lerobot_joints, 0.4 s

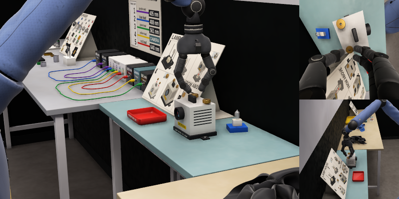R joints 138 1 -130 86 -55 49 10, 796 93 147, 1 0 -100, -96 28 -1, 24, tips 0 -24 176, 15 22 177, -15 22 178. Torso joints 449. Base. Camera 170 -1401 525, 29 92 -25, 95 -31 -3
{"j1.pos": 137.8, "j2.pos": 1.3, "j3.pos": -130.1, "j4.pos": 86.4, "j5.pos": -54.7, "j6.pos": 48.9, "j7.pos": 9.6, "grip.pos": 15, "thumb_x.pos": 0.0, "thumb_y.pos": -23.8, "thumb_z.pos": 176.3, "index_x.pos": 15.2, "index_y.pos": 22.2, "index_z.pos": 177.4, "middle_x.pos": -15.2, "middle_y.pos": 22.2, "middle_z.pos": 177.9, "t1.pos": 449.3, "forward.pos": 0.0, "left.pos": 0.0, "turn_left.pos": 0.0}

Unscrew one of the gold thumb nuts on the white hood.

{"j1.pos": 134.1, "j2.pos": 3.3, "j3.pos": -123.9, "j4.pos": 84.8, "j5.pos": -64.3, "j6.pos": 45.6, "j7.pos": 38.1, "grip.pos": 7, "thumb_x.pos": 0.0, "thumb_y.pos": -17.1, "thumb_z.pos": 176.3, "index_x.pos": 15.2, "index_y.pos": 15.2, "index_z.pos": 178.2, "middle_x.pos": -15.2, "middle_y.pos": 14.6, "middle_z.pos": 177.9, "t1.pos": 449.3, "forward.pos": 0.0, "left.pos": 0.0, "turn_left.pos": 0.0}
